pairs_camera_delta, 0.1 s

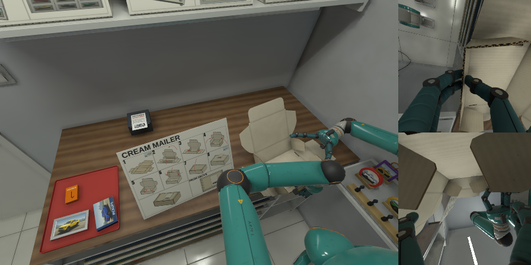R 480 78 802, -88 47 -10, 42 65 -64, 126, tips 0 -90 135, 12 89 137, -12 89 137. L 409 225 744, 7 46 89, -47 -77 43, 0, tips 0 6 144, 12 -6 146, -12 -8 146. Base. Camera 1605, 1 -65 -76

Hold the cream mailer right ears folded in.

R: position x=+0 y=+0 z=+1 thumb thumb_x=+0 thumb_y=-1 thumb_z=-1 index index_x=+0 index_y=+2 index_z=-1 middle middle_x=+0 middle_y=+2 middle_z=-1 | L: position x=-14 y=+4 z=-3 rotation rx=+0.0 ry=+0.7 rz=+0.8 thumb thumb_x=+0 thumb_y=-29 thumb_z=-19 index index_x=+0 index_y=+23 index_z=-13 middle middle_x=+0 middle_y=+24 middle_z=-13 | base forward=+0 left=+0 turn_left=+0.0
